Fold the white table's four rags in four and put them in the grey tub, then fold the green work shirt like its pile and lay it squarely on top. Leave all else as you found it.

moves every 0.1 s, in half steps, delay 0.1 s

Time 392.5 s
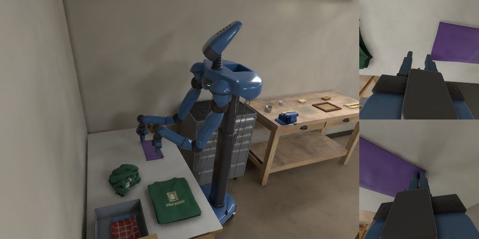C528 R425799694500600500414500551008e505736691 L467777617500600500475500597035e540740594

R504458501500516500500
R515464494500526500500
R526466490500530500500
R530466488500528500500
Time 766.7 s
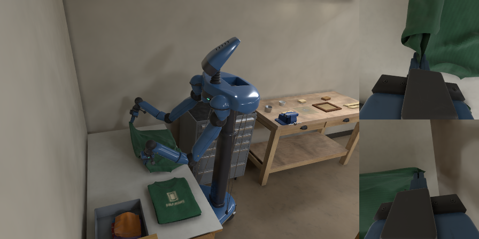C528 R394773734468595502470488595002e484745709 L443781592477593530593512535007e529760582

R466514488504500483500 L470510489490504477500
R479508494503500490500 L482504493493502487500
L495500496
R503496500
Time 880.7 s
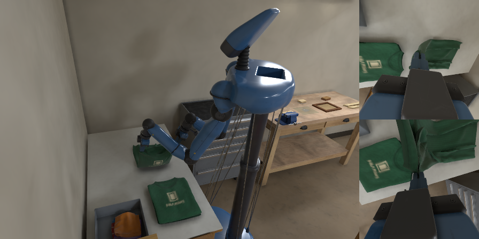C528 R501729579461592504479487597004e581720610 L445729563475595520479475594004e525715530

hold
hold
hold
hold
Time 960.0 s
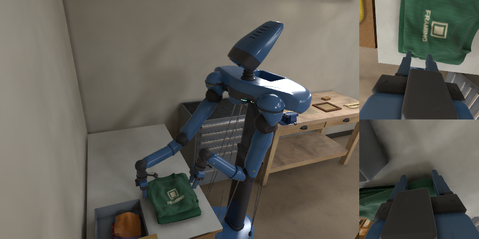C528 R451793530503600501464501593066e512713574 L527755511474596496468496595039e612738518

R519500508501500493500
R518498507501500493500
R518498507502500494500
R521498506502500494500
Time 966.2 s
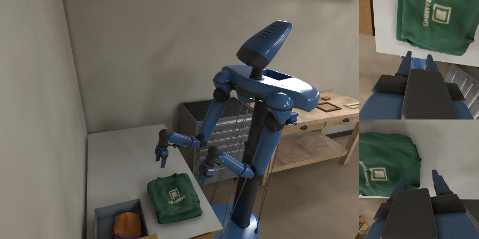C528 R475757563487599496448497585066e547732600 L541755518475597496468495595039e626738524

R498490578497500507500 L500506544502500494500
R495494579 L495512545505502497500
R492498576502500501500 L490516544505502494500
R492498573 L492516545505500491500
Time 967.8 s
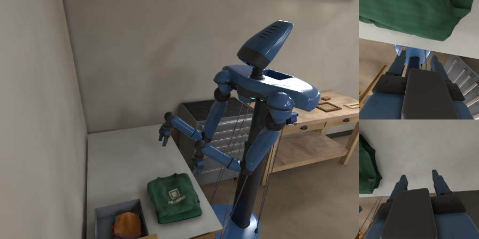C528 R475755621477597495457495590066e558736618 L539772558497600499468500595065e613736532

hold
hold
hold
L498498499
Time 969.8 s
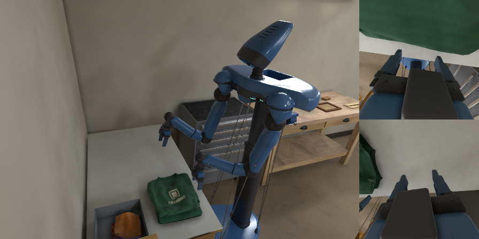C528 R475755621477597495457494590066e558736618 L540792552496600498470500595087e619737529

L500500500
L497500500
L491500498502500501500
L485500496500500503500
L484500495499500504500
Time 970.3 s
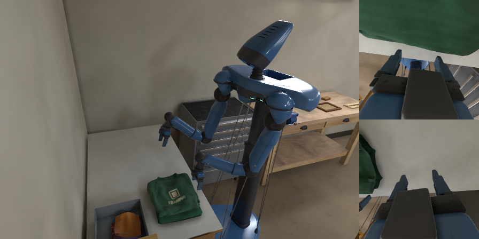C528 R475755621477597495457494590066e558736618 L539792552495600499470500595087e619737529

L483498496499500504500
L483498496499500504500
L482500493499502504500
L482500493499502504500
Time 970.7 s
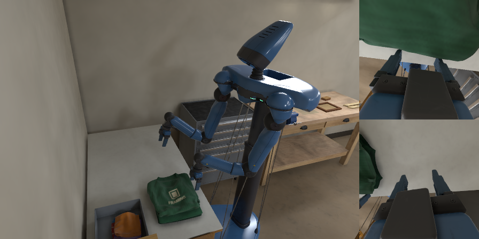C528 R475755621477597495457494590066e558736618 L535792551492600498470499595087e617737530

L481500495499500504500
L481498495499500504500
L484498495499500504500
L490500497
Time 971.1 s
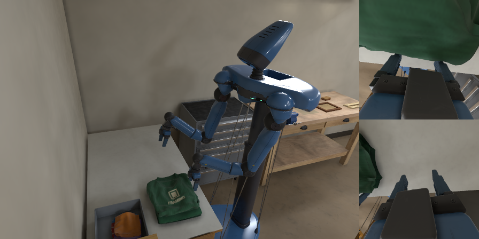C528 R475755621477597495457494590066e558736618 L531792549489599498471499596087e615736530

hold
hold
hold
hold
L522490505500500497500
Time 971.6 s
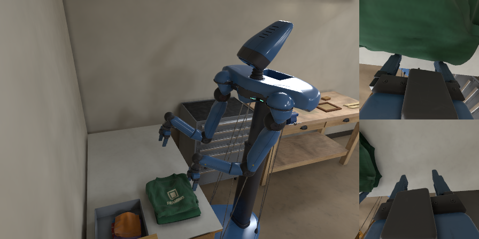C528 R475755621477597495457494590066e558736618 L530792549488599497471499596087e614736530

L541480510501500493500
L533470506502500494500
L516460500501500496500
L509452495501500496500
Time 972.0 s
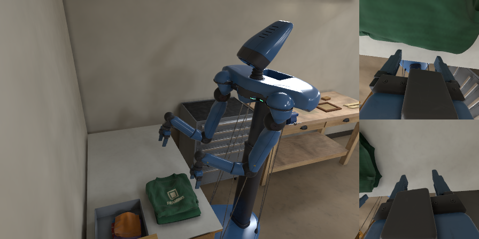C528 R475755621477597495457494590066e558736618 L536787550491600498471499596087e618737530

L505446494
L505444494501500496500
L505444491
L500446490500500500500
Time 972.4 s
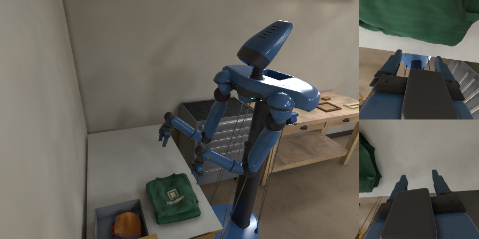C528 R475755621477597495457494590066e558736618 L537775549494600499471499596087e616737530

L499448489499500504500
L493452487498500509500
L487452484500500513500
L484452482501500514500
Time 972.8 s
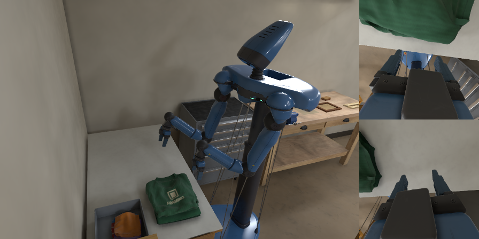C528 R475755621477597495457494590066e558736618 L536764546489599498471498596087e615736530

L481454479500500516500
L478454477499498514500
L473454476499498514500
L472456475500500516500
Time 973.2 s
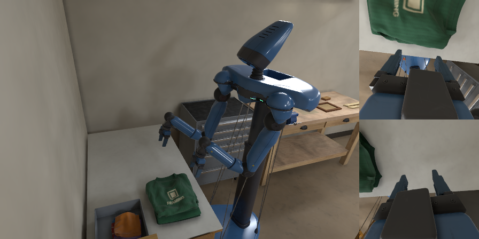C528 R475755621477597495457494590066e558736618 L532753541478597499471495595087e613736529

L472460475499500514500
L483474483498500509500
hold
hold
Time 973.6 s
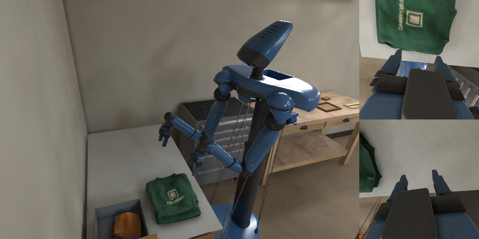C528 R475755621477597495457494590066e558736618 L527747537470595498471493596087e610735528

hold
L500500500
hold
hold
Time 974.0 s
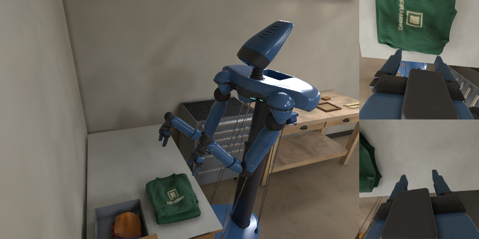C528 R475755621477597495457494590066e558736618 L527747537470595498471493596087e610735528

hold
hold
hold
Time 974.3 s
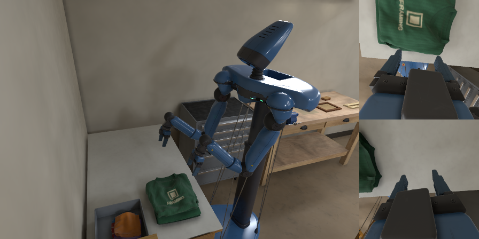C528 R475755621477597495457494590066e558736618 L527747537470595498471493596087e610735528

hold
hold
hold
hold
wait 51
done
